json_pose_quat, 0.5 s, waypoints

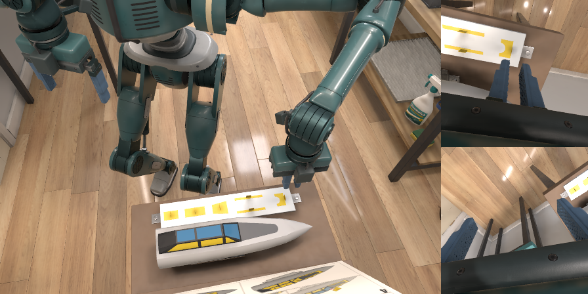R 352 11 282, 0 0 -100, 0 100 0, 110. L 323 458 88, -1 0 -100, -41 91 0, 15. Base. Camera 716 417 743, -55 -17 -82, -29 96 -1
{"right": {"position": [0.352, 0.011, 0.282], "rotation": [0.000, 0.000, 1.000, 0.000], "gripper": 0.110}, "left": {"position": [0.323, 0.458, 0.088], "rotation": [0.005, 0.209, -0.978, -0.001], "gripper": 0.015}, "base": [0.000, 0.000, 0.000]}

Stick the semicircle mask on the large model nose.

{"left": {"position": [0.325, 0.454, 0.024], "rotation": [-0.001, 0.218, -0.976, -0.002]}}
